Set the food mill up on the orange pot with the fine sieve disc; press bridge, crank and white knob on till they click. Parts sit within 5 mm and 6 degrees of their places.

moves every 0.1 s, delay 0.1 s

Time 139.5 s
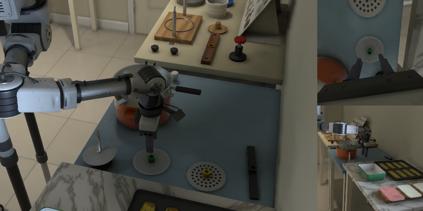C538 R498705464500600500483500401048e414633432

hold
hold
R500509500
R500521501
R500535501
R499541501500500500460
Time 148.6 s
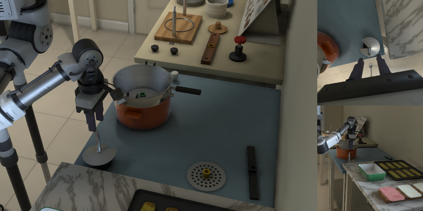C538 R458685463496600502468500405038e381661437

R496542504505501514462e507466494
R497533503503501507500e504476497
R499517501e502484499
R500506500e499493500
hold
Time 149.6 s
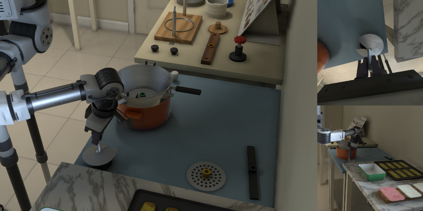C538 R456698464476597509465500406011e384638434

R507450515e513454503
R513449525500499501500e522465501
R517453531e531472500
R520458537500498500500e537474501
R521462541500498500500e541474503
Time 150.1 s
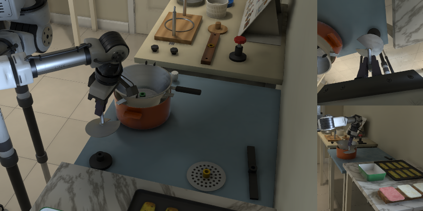C538 R461677473475597509466500406011e392622435

R523467545e545475505
R524472546501499500500e549479508
R525476548501498500500e553486509
R526479549
R527483551500499500500
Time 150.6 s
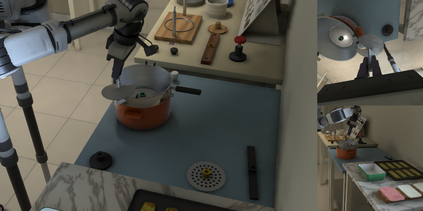C538 R473660496475597508469500405011e415610438

R527489552500499500500e558492520
R527499551e560505520
R525510546501499500500
R517520532
R508524516
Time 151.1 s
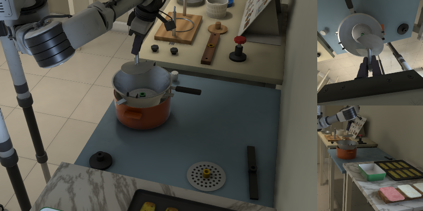C538 R487657521474596507471500404011e444608448

R502517504500500499500
R500507500
hold
hold
hold
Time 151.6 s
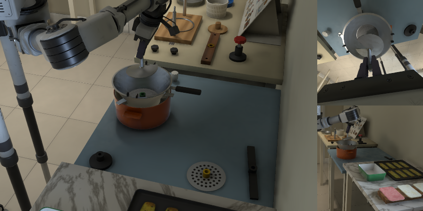C538 R489664526475597507471500404011e449611449

R500511500
R500524500
R500538500500499500500e505516497
R500544500e506518497
R500540500e505517497
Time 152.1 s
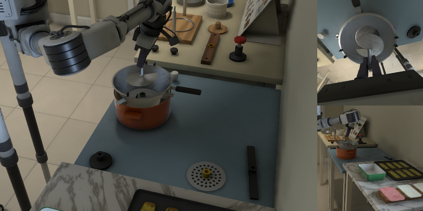C538 R489675525475597507472500404011e450615448

R500532500e504514498
R500524500e503511499
R500518500e502507499
R500510500e501505499
Re501502500
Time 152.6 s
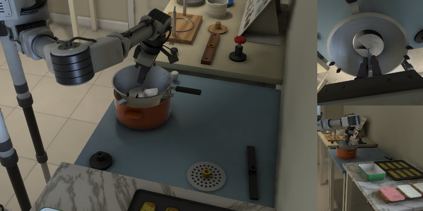C538 R489689525475597507472500404011e452622447

hold
hold
R500501500500500501521
hold
hold
hold
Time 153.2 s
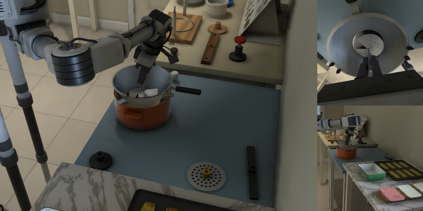C538 R489689525475597507472500404011e453622447

hold
hold
hold
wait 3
R500487500500500500518
R501473499
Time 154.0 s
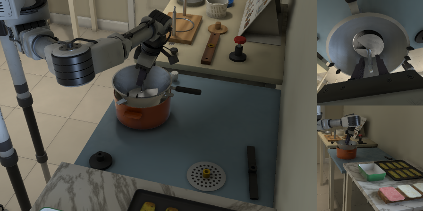C538 R489689525475596507472500404032e453622447

R506461496e495483502
R513460491e495481503
R527472481500500499500e497489502
R540488471500499497500e501499501
R548501464499499496500e504506500
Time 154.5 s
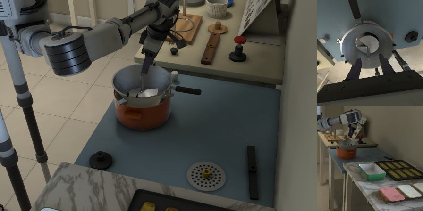C538 R496673520476597507472500404050e451615448

R549506462498498495500e506507501
R548510461498498494500e507509502
R547511461498497494500e507509502
R547513460498497493500e507510502
R547514460498497492500e509510503
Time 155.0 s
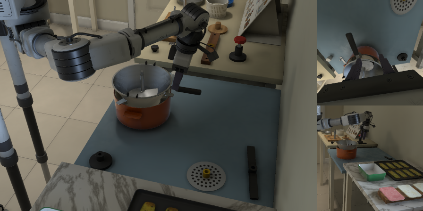C538 R520676501484599504476500403050e454619449

R547515460498497491500e509511503
R547515460498497491500e510512504
R547516460498498491500e511513505
R547517460498498491500e514514507
R547517460498497491500e516514509
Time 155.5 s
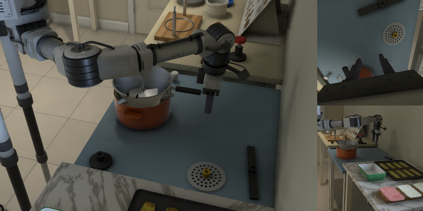C538 R543683480497600501480501402050e459625451

R546518460498497492500e518516512
R546519461498497493500e520518516
R546521462498498493500e524517521
R545524463499498493500
R541526466499498494500
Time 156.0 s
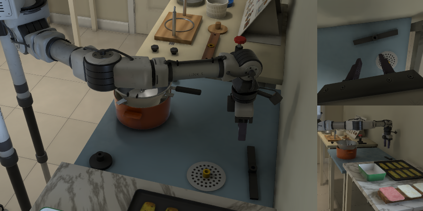C538 R568693458510599499485501401050e472635461

R528529478
R514528490
R505519497
R502508499499500499500
hold
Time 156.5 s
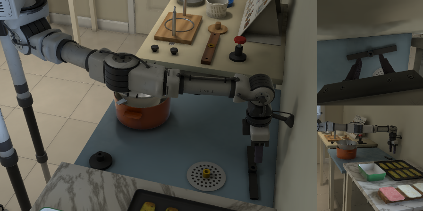C538 R575703452513599499486501401050e479642470

hold
hold
R500510500
R499521500
R499536500
R498541500500501500460
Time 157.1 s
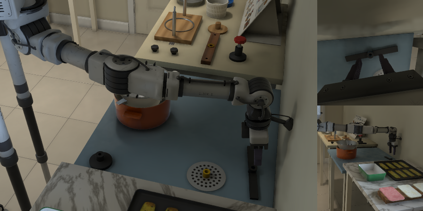C538 R575709452513599498486500401050e479646469

R499533501500501500460
R499518500499500499460
hold
R500502500500500500465
hold
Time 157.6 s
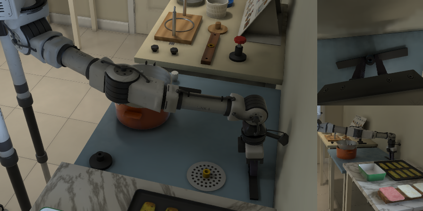C538 R575720452514599498486500401026e478651469

hold
hold
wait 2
R498488501e498489494
R495475503
R489460509500501500500
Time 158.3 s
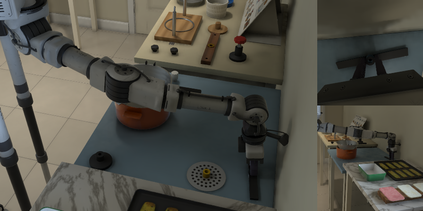C538 R575719452514599498486500401026e478650470

R481455516
R474453522500501500500
R469457525e472471472
R467460529501502500500e471471476
R465463530e475472481
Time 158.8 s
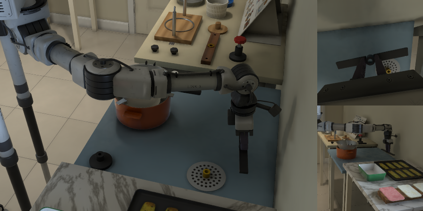C538 R563696462514599497484499401026e464634453

R464465531501502501500
R462467532500502501500
R462469533500502501500
R461471533500502501500
R461472534501503500500e480479493
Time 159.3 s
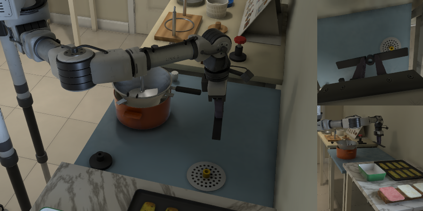C538 R547681476514599496481499402026e454625447

R460473535e480477495
R459475535501502500500e482478497
R459477535500502501500e484481498
R459479536500502501500e486482499
R458481537500502501500e491492498
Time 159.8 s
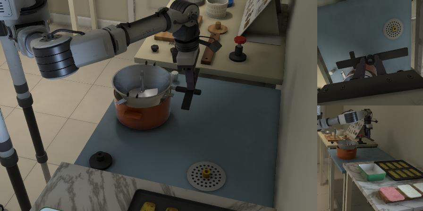C538 R526669494514599496477500403026e444614445

R457483537501502500500e495501497
R457486537501502500500
R457490538
R456495538500502501500
R459507536
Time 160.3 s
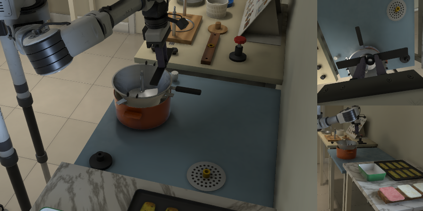C538 R505661512514599496474500404026e440611444

R465519531e513512502
R477526521501501500500e515522499
R489526511
R497517504
hold
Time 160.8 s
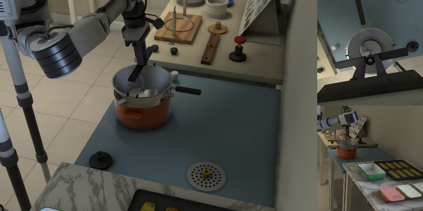C538 R490670525514599496471500404026e445615445

hold
hold
hold
R500505499
R500510499
R500514500
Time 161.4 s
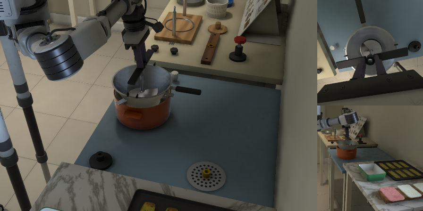C538 R490673525513599496471500404026e446617445

R500514500
R499514501
R499513501
R499508501
hold
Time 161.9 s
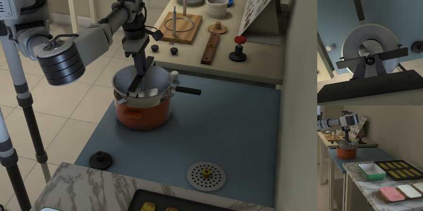C538 R490679525513599496471500404026e447619445

R500500500
hold
hold
R500502500
R501504500500499500500
R501509500
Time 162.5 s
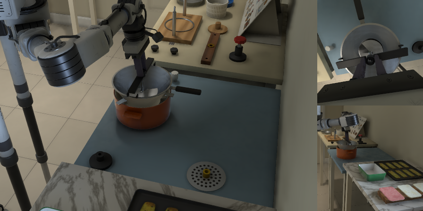C538 R490680525513599496471500404026e447620445

R500512500e501503500
R499514500e501503500
R500514500
R500514500
R500516500
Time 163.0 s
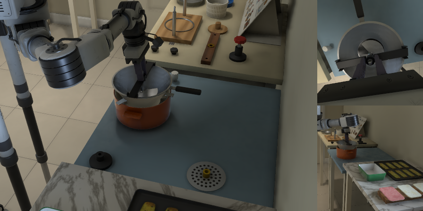C538 R490685525514599496472500404026e447621445

hold
hold
hold
R500520500
R500523500
R500524500
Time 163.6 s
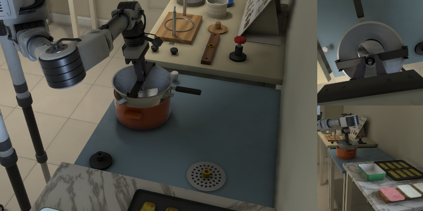C538 R490685525515599496472500404026e448621445

R502502500500500500500
hold
hold
R500502500500500500500
hold
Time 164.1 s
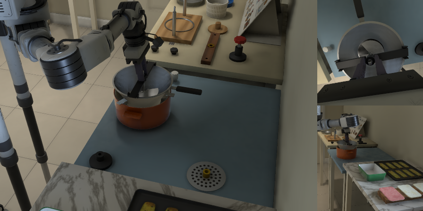C538 R491685525515599496472500404026e448622445

R500501500
R498497500500500501500
R498495500
R498495500
hold
hold
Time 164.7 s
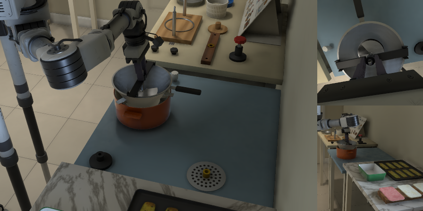C538 R490684525513599496472500404026e448622445

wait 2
R500499500
R500500499500500500518
hold
R500499500
hold
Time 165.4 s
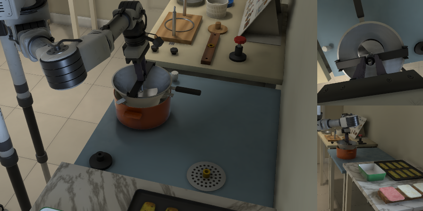C538 R490684525513599496472500404026e448622444

hold
hold
hold
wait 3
R500488500500500500504
R500476502500499500500
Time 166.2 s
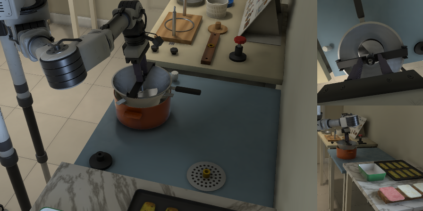C538 R490684525514599496472500404044e448622445

R501467514500492502500e509485509
R502468529501482505500e524487518
R503475543501470508500e540493530
R503486551500461511500
R502498552498456512500
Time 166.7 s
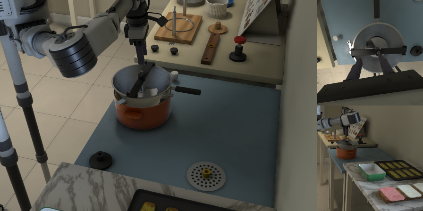C538 R491670538506600500502499400048e461617455

R501508548497455512500
R501519541495454511500e545515549
R501528534493454510500e539515549
R502537527491454509500e532510548
R502544521491455507500e525504546
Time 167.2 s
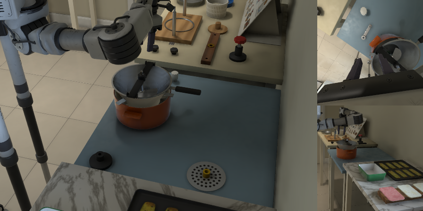C538 R492676558490599491567500426048e480623475

R502550513491459505500e519507538
R502551507492465503500e515515530
R502545503495477502500e510519518
R501533501497488501500
R500518500499496500500
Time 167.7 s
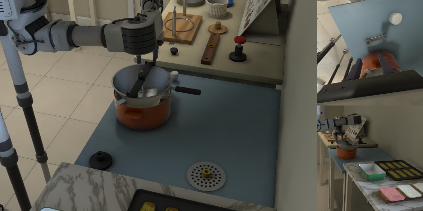C538 R493699565494595470598501481048e490629493

hold
hold
hold
hold
R500509501
R500521502
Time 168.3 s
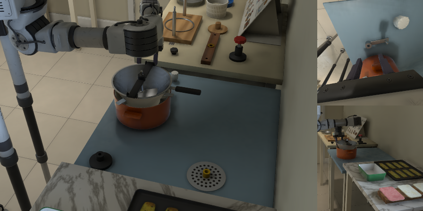C538 R493704565495595469599500485048e491631494

R501535502501499499500
R501541502501499499460e503520506
R500533502500499500460
R500518501500500500460
R500507500
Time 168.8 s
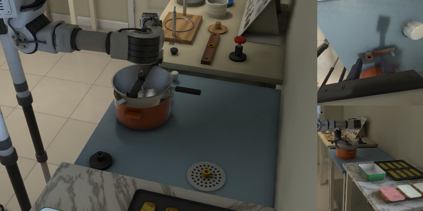C538 R493719565496595469599500486048e492639497

hold
R500500500500500500466
hold
hold
hold
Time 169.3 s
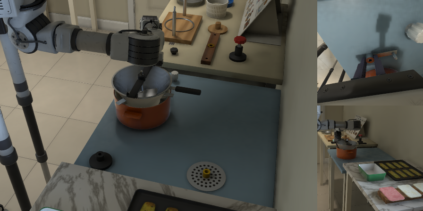C538 R493721565496595469599500486023e492640497

hold
R501487501
R502473501
R503457501
R504448500500501500500e497471497
R505442498500505500500e495468493
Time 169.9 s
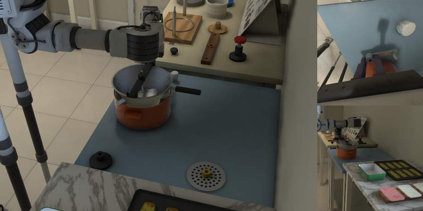C538 R494706566496595470599500485023e491633495

R504442493500512500500e492465490
R503444487500524500500e486455485
R501446482499535500500e482455480
R499450477499544500500e478464472
R497456472500547501500e476480464
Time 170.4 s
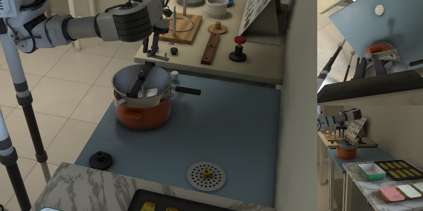C538 R495680560485595474586499450023e486616490

R496464467500548501500e472486458
R495470463500548501500e466487455
R494478459500549500500e458485452
R492485454500548500500e453494449
R491497451500544500500
